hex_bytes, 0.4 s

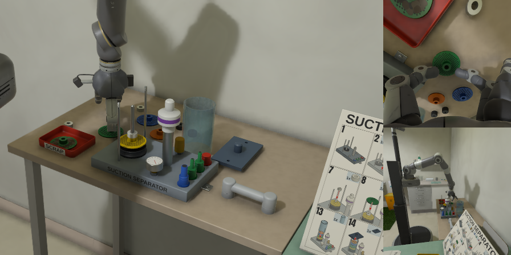R -193 752 1414, -1 100 3, -19 -3 98, 34, tips 0 -29 158, 30 124 157, 0 28 160, -30 125 157. Base. Camera 782, 3 47 88, 100 -6 0

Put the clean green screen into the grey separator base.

7FA80785C800800800C76800800800800800800800800800800800800800800800
